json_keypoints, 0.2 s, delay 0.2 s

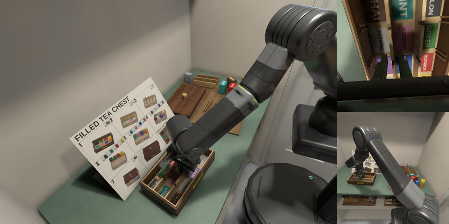R 529 412 45, 0 0 -100, 98 -18 0, 21. Base. Camera 348 755 667, 41 -65 -64, -89 -45 -11
{"arm": {"points": [529.2, 411.4, 164.6, 508.5, 415.3, 44.6, 549.0, 407.9, 44.5]}, "base": [0.0, 0.0, 0.000]}

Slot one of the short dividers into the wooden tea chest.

{"arm": {"points": [529.4, 410.1, 192.0, 508.7, 414.1, 72.1, 549.2, 406.7, 71.9]}, "base": [0.1, -0.1, 0.000]}
